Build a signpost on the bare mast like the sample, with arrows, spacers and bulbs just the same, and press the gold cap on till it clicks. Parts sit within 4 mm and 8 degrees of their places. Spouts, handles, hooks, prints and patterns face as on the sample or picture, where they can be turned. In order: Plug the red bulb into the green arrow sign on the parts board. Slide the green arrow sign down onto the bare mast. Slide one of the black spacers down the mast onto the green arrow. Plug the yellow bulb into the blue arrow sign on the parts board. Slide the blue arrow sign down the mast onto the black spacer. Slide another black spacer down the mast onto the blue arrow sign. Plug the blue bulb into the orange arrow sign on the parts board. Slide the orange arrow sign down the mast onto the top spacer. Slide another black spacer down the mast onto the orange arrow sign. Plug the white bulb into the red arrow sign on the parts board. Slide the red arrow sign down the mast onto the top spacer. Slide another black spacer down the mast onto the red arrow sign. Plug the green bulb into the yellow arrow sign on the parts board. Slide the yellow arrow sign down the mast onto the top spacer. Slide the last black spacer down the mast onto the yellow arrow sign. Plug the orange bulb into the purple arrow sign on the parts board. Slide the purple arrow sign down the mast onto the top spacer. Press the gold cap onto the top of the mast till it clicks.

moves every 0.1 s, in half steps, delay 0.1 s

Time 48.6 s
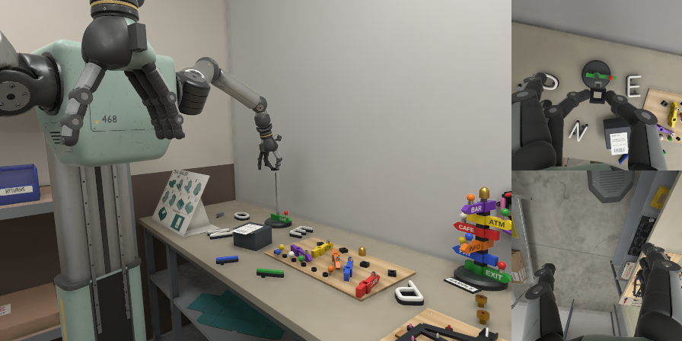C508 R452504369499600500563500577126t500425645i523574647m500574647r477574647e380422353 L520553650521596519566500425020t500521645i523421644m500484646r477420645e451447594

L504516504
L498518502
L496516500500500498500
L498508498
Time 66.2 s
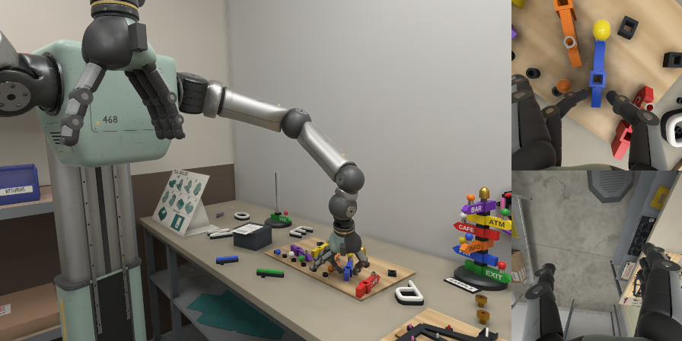C508 R452504369499600500563500577126t500425645i523574647m500574647r477574647e379422353 L562616494513594531592500461027t500524645i523401632m500479647r477398629e530503525

Li500497498m500499500
hold
Lt500498500i500497497m500502500
Lt500494500m500505500
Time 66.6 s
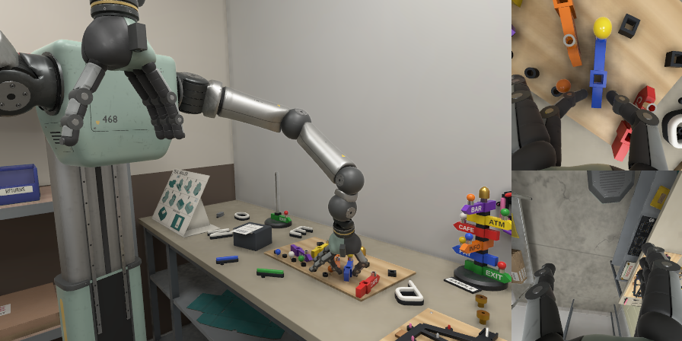C508 R452504369499600500563500577126t500425645i523574647m500574647r477574647e379422353 L562617494513594531592500461028t500524645i523400631m500478647r477397629e529503525

Lm500505500
Lt500494500m500505500
Lt500494500m500505500
Lt500495500m500505500
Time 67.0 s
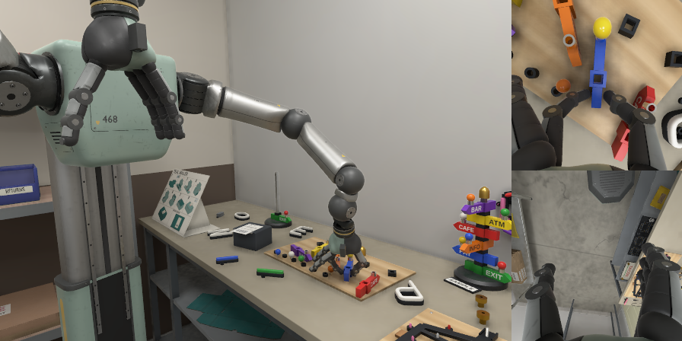C508 R452504369499600500563500577126t500425645i523574647m500574647r477574647e379422353 L562617494513594531592500461018t500519645i523398629m500483647r477397629e529503525

Lt500495500m500505500
Lt500494497m500509496r500501501
Lt500482491i500505504m500528485r500505504
Lt500471483i500506505m500542470r500506505
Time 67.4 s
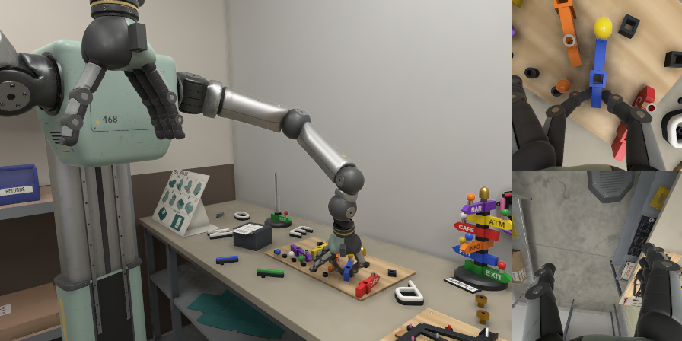C508 R452504369499600500563500577126t500425645i523574647m500574647r477574647e379422353 L562617494513594531592500461011t500515645i523398629m500486647r477397629e529503525

L498496500t500468480i500506505m500545465r500506505
L498482500i500506505m500545466r500506505
L498468500i500506505r500506505
L498454502t500470482i500507505r500507505
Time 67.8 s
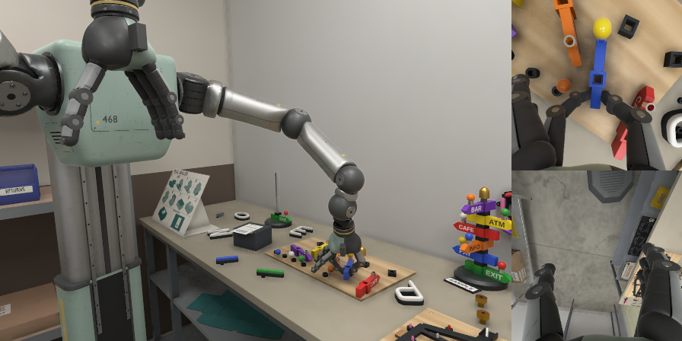C508 R452504369499600500563500577126t500425645i523574647m500574647r477574647e379422353 L562615494513594531592500461008t500513644i523404635m500487646r477404635e530503525

L494448510500498500500i500507504r500507504e506470514
L493456524500496500500i500507504r500504503e505466522
L487470540500494500500i500507504r500505503e499476532
L484480560500490500500i500507504r500505503e491484548
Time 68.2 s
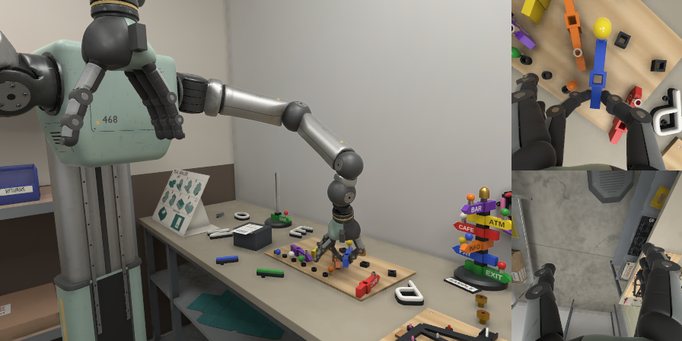C508 R452504369499600500563500577126t500425645i523574647m500574647r477574647e379422353 L562606496513594531593499463008t500513644i523413640m500487646r477412640e530496530

L482482583500488500500i500506503r500502501e486484560
L483478603500486500500r500502501
L485474612500484502500i500503501r500502501
L487472618500484502500
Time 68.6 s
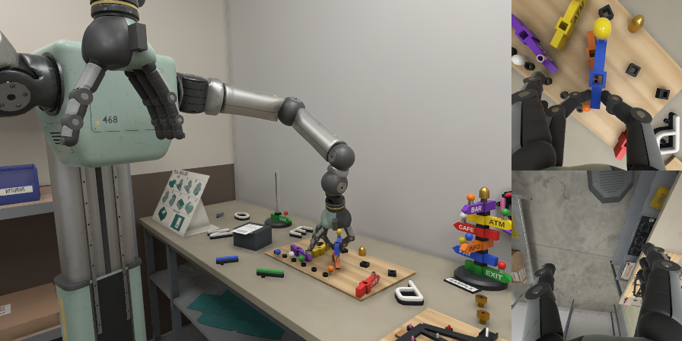C508 R452504369499600500563500577126t500425645i523574647m500574647r477574647e379422353 L559602513511594532596499471008t500513644i523420644m500487646r477415642e527492545

L491472616500482500500
L495470614500482500500
L497468614502482500500
L499468614502482500500
